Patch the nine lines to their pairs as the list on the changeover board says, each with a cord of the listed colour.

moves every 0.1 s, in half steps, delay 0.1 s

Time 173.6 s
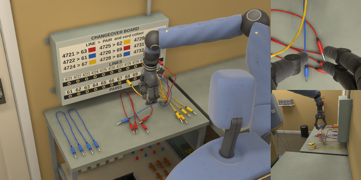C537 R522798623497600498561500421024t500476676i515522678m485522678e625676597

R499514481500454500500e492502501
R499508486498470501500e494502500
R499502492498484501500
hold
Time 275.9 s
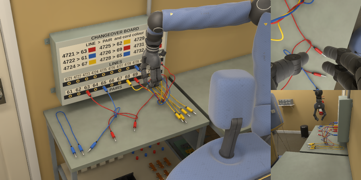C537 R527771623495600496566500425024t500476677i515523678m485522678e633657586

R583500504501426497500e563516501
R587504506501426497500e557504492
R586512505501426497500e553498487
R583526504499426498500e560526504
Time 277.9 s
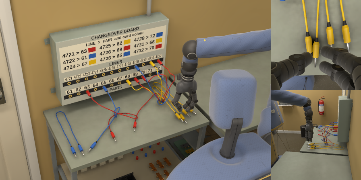C537 R570816627499600498593502536008t500485677i515516678m485515678e667690595

R499536496t500507497i500495498m500495498
R499520496501500502500t500501500i500498500m500498500e509532507
R500512496t500498501i500501501m500500501
R501510497t500492501i500505501m500505501
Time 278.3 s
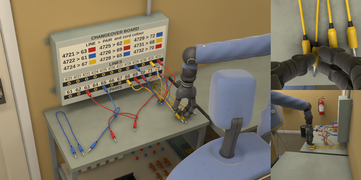C537 R570822627498600498593502536002t500488676i515513678m485513678e668696596

R499510498t500491501i500507500m500507500
R499508496t500492500m500506500
R499508496t500494500
R499510498t500497500i500504501
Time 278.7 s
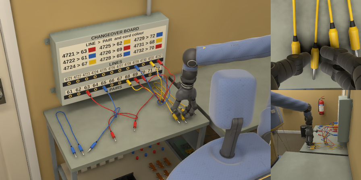C537 R570824627498600499593502536017t500479676i515516676m485519678e667697597

R501508497t500500501i500506502
R501506497t500503500i500501502m500496500
Rt500504500i500497501
R501504497t500505500
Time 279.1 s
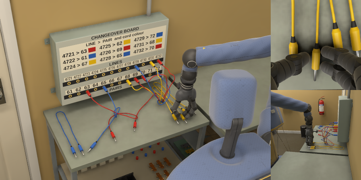C537 R570825627498600499593502536015t500479676i515517677m485517678e667697597

Rt500504500i500496500m500496500
Rt500504500i500496500m500496500
R499502498t500499500m500500501
R499500498t500503499i500499500m500499500
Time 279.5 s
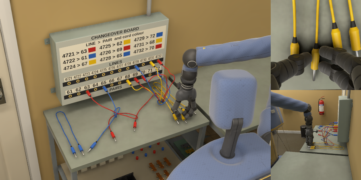C537 R570825627498600499593502536010t500482677i515514678m485515678e667697597

Rt500509497i500495498m500495498
Rt500514494i500492496m500491496
Rt500514494i500491496
Rt500514494i500490496m500490496
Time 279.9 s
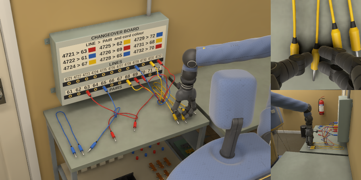C537 R570825627498600498593502536008t500484676i515514677m485514677e667697597

Rt500513495
hold
R500498496t500514494i500489496m500489496
R500488496t500515494i500488496m500488496
R499476496501500497500t500516493
R486470497m500488495
R472472494501500497500
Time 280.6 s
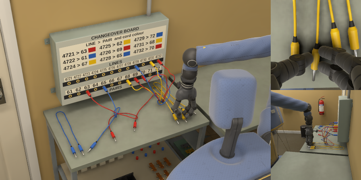C537 R570822627499600499593501536007t500484676i515514677m485514678e666695597

R459482495501498497500
R455492494
R465502494
R481508495t500512495i500490496m500491496
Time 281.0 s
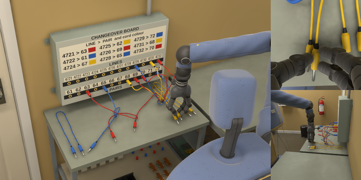C537 R561819626500600499593500537007t500484676i515514678m485514677e658694599

R492504497t500504499i500497499m500497499
Rt500499500i500501500m500501500
Rt500498500i500502500m500502500
Rt500497500i500503500m500503500
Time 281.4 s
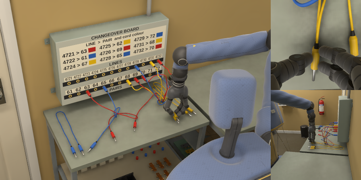C537 R559821626500600499593500537010t500483676i515515678m485515678e657694599

R499498498
hold
Ri500502500m500502500
Rt500499500i500502500m500502500
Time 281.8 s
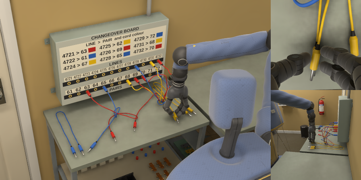C537 R559821626500600499593500537015t500480676i515517678m485517678e657694599

R499502496494492496500
R497506497487484494500e464496508
hold
R497498499497498499500t500504500i500496500m500497500
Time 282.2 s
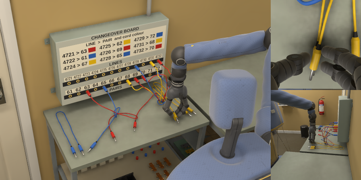C537 R559822626503600494590500543017t500480676i515519678m485519678e652693600

Rt500505500m500496500
Ri500495500m500496500
Rt500499500i500501500m500496500
R499498496t500503499i500497499m500498500
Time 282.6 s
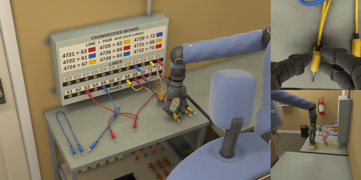C537 R559822626503600493590500543012t500482677i515517678m485516678e652693600

Rt500511496i500492497m500494498
Rt500517493i500487495m500490496
Rt500517492i500486495m500488495
Rt500517492i500485494m500487494
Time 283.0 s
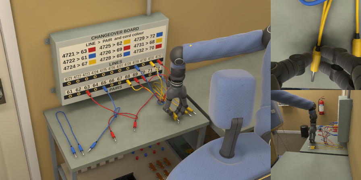C537 R559822626503600493590500543009t500484676i515516678m485515678e652693600

Rt500516493
R499494498
R499482498500502500500m500487495
R499464496500508500500
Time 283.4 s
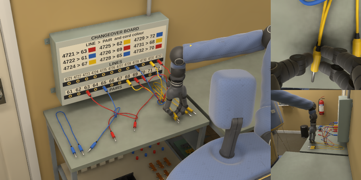C537 R559822626503600493590500543008t500485676i515516678m485515678e653693600

R490440496500524500500
R479422491500542500500
R467426487499558498500
R455438485499568498500
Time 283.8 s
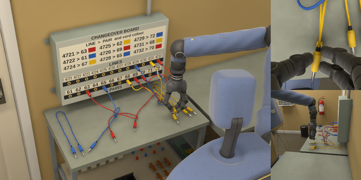C537 R556808625501600493598501520008t500485676i515516678m485515678e653689598

R451450485500572500500e479492502
R449456486500572500500e478488500
R446460483500572500500e468472495
R442468484500572500500e462474498
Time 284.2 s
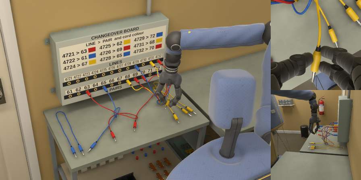C537 R545798622497600493594500466008t500485676i515516678m485515678e648684598

R439472488500572500500
R435478489500572500500
R433482488501572502500
R433482488503572501500e454502508
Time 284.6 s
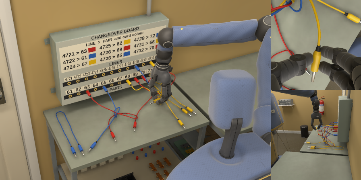C537 R531793620494600495562500421008t500485676i515516678m485515678e639684599

R433482488500572500500e443476497
R434480490500572500500e442476495
R437484499501572502500e447498502
R444490510501572502500
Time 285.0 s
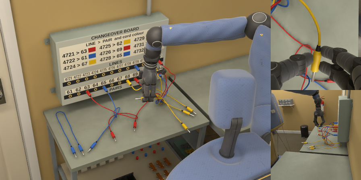C537 R516789619493600499511500401008t500485676i515516678m485515678e626680599

R451494522500572500500e447502502
R454496531502572499500e444488494
R455500539503572501500e444502499
R457506549503572501500e445522507
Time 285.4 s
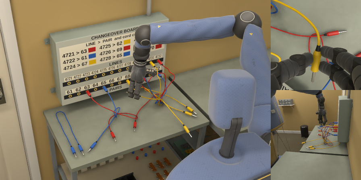C537 R505789625493600503456500410008t500485676i515516678m485515678e614679599

R454518563500566500500e435536509
R452528569500556500500e426542508
R460528557502538499500
R474518538502522499500
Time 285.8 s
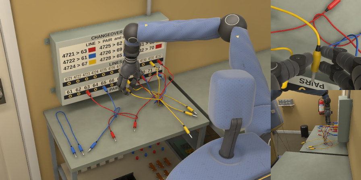C537 R495794639496600505420500440008t500485676i515516678m485515678e599686600

R491508516
R499500503503502501500
hold
R499496496
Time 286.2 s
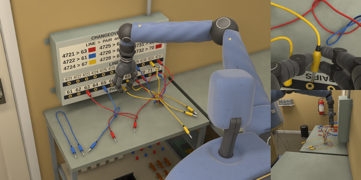C537 R494796643496600506416500445008t500485676i515516678m485515678e597688601

hold
hold
hold
R498498505500504500500
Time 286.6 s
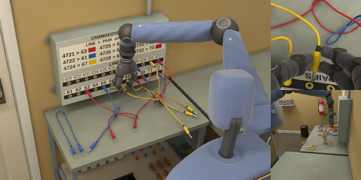C537 R493796643496600506417500445008t500485676i515516678m485515678e597688600

R495500515500508500500
R491502516
R491500514
R492498512
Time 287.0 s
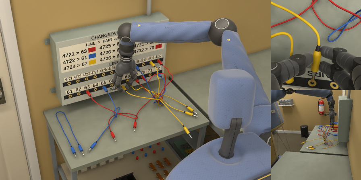C537 R492797647496600506415500448008t500485676i515516678m485515678e594689600

R492496512
R491496510
R491496510
R494498507
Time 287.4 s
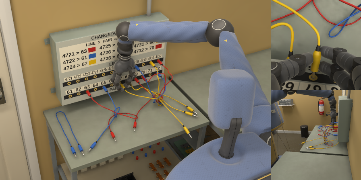C537 R491797650496600506415500448008t500485676i515516678m485515678e592690600

R498498501
hold
hold
R500498496503500503500t500512496i500489496m500490496
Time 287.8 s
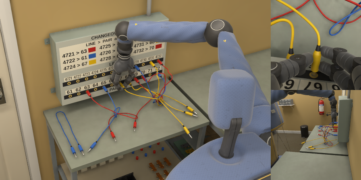C537 R490797650496600506415500448008t500485676i515516678m485515678e591690600

R501498491506498504500t500504499i500496499m500496499
R500500489508498503500t500499500i500501500m500501500
R502500488506498504500t500498499i500502500m500502500
R500500489503498503500t500498499i500504500m500504500
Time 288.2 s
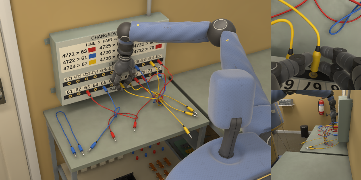C537 R490797650494599510415500447011t500482677i515516678m485516678e596690601

Ri500503500m500503500
hold
Rt500499500i500496500m500496500
Ri500495500
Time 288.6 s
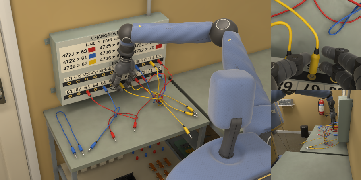C537 R490797649493599511416500446017t500480676i515519678m485519678e597690601

Ri500495500m500495500
Ri500495500m500495500
Ri500495500m500495500
Ri500495500m500499500
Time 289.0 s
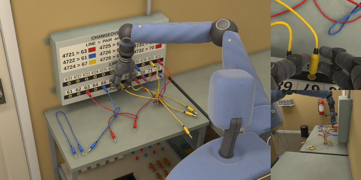C537 R490797649493599511416500446012t500479676i515513678m485513678e597690601

Ri500495500m500501500
Rt500506498i500495498m500494498
Rt500520492i500485493m500483493
Rt500524489i500483491m500480491
Rt500525488i500481490m500480490
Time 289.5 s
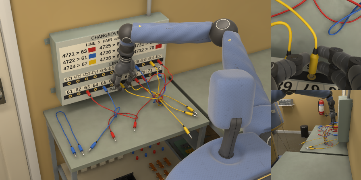C537 R490797649493599511416500446007t500481676i515509678m485511678e597690601

Rt500526487i500480490m500479490
R499496498
R497494503
R495494509t500525488
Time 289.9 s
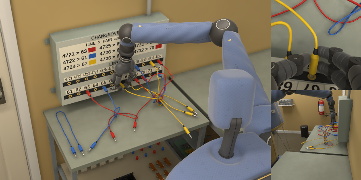C537 R490797649493599511416500446006t500481675i515509677m485511678e597690601

R492494512t500529485i500478488m500476488
R490496517t500532482i500475486m500473486e481502497
R490496519t500535480i500472484m500470484
R491494516t500535480
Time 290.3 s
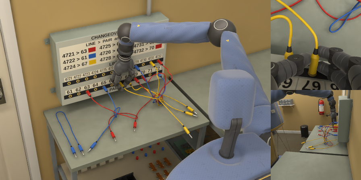C537 R489797652493599510416500446006t500482675i515509677m485511677e594690601

hold
hold
R498494505m500471484
R499494503t500527487i500480490m500479490
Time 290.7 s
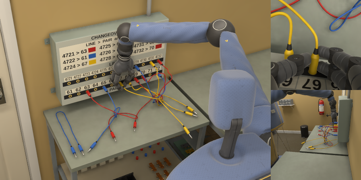C537 R489797652493599510416500446006t500482675i515509677m485511677e594690601

R498494501t500510497i500498497m500496497
Rt500497501i500510500m500508500
R498494501t500495502i500512501m500510501
Ri500511501m500510501
